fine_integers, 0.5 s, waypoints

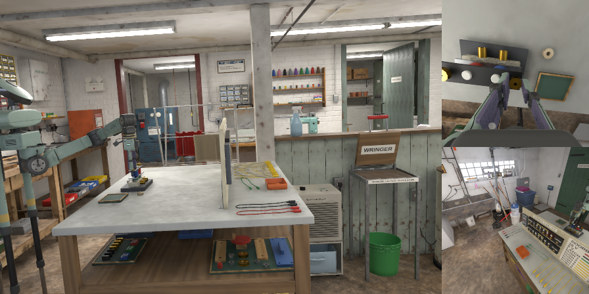R 749 -49 997, -1 0 -100, 5 -100 0, 23. Base. Camera 1144 -1888 1316, 5 99 -13, 100 -6 -6
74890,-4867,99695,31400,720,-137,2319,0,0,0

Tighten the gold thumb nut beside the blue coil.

74968,-4903,99695,31403,268,-123,3639,-1,-2,-2
